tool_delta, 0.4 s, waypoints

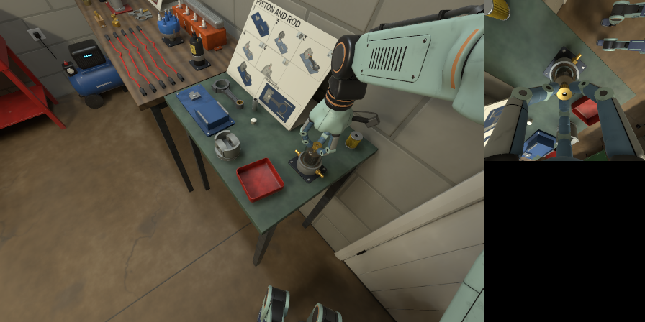R 209 467 366, 0 100 0, -72 0 -69, 19, tips 0 -17 146, 15 8 146, -15 9 146. Base. Camera 580, 0 83 56, 100 0 0

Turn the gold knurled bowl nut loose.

R499499499500500455485t500520489i474486482m525485482 B500500500
